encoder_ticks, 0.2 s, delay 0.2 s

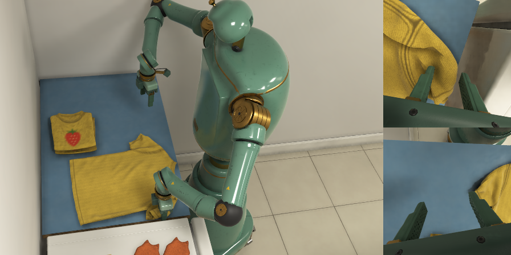R joints 77 61 -101 133 94 -93 87, 306 -238 161, -1 0 -100, -27 96 0, 70. L joints 36 54 -73 112 73 -89 88, 317 256 24, 0 1 -100, -3 100 1, 42. Torso joints 419. Base. Camera 578 1247 1620, -22 -65 -73, -97 21 10
2922,2744,903,3560,3120,994,3041,70,2452,2661,1221,3328,2880,1034,3045,42,419,0,0,2048

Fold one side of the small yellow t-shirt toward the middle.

2922,2743,903,3560,3120,994,3041,70,2444,2652,1219,3310,2865,1049,3034,42,419,0,0,2048
